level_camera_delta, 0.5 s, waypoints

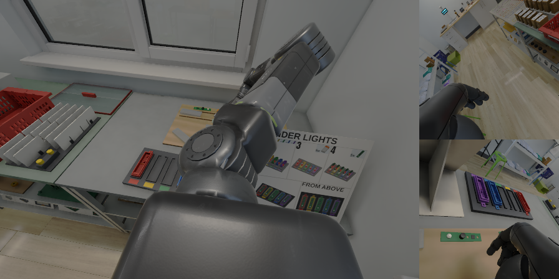R 124 517 557, -1 100 0, -76 0 -65, 26, tips 15 18 124, 15 75 125, 6 43 74, -10 41 66, -21 39 60. L -522 76 -144, 0 100 0, 99 0 -15, 96, tips 15 12 123, 21 -106 124, 4 -106 125, -13 -107 122, -28 -104 102. Base. Head -81 47. Camera 601, 3 74 68, 100 -4 0

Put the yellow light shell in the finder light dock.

R642521493500425499501t500501500i500499500m500500499r500500500l500500500 L500500500500500500500 B500500500
